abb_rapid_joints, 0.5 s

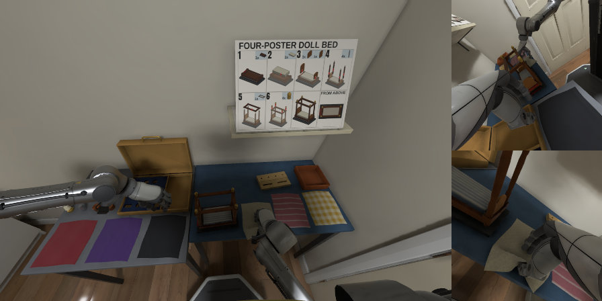R joints -20 14 -33 118 -17 -62 36, 385 -181 18, 0 3 -100, 100 -2 0, 31, tips 15 27 134, 25 74 135, 7 74 135, -11 43 72. L joints 43 78 -73 129 89 -36 -39, 430 252 167, 0 -1 -100, -3 100 -1, 28, tips 15 -29 134, 25 -73 136, 6 -73 135, -11 -74 131. Torso joints 863. Base. Head -4 45. Camera 134 -4 785, 70 -5 -71, -7 -100 0
T_ROB_R: MoveAbsJ [-19.8,14.3,-33.0,117.9,-17.3,-61.7,35.9], vmax, fine, tool0;
T_ROB_R: g_MoveTo 30.8;
T_ROB_R: Set_thumb [14.7,27.0,134.0];
T_ROB_R: Set_index [25.5,74.1,135.2];
T_ROB_R: Set_middle [6.9,73.9,135.2];
T_ROB_R: Set_ring [-10.9,43.2,71.5];
T_ROB_L: MoveAbsJ [42.5,78.2,-72.7,129.1,88.6,-36.4,-38.9], vmax, fine, tool0;
T_ROB_L: g_MoveTo 28.2;
T_ROB_L: Set_thumb [14.9,-28.7,134.3];
T_ROB_L: Set_index [25.0,-73.0,135.8];
T_ROB_L: Set_middle [6.2,-73.2,135.5];
T_ROB_L: Set_ring [-11.0,-73.7,131.5];
Set_torso [863.4];
Set_base [0.0,0.0,0.0];
Set_head [-3.9,45.0];

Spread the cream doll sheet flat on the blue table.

T_ROB_R: MoveAbsJ [-19.5,14.3,-32.8,117.3,-17.1,-61.5,35.9], vmax, fine, tool0;
T_ROB_R: g_MoveTo 35.7;
T_ROB_R: Set_thumb [14.7,25.0,134.0];
T_ROB_R: Set_index [25.5,76.1,135.2];
T_ROB_R: Set_middle [6.9,77.2,135.2];
T_ROB_R: Set_ring [-10.9,43.9,70.9];
T_ROB_L: Set_thumb [14.6,-28.8,134.3];
T_ROB_L: Set_index [25.3,-73.5,135.1];
T_ROB_L: Set_ring [-11.0,-74.1,131.5];
Set_base [-0.1,0.0,0.0];
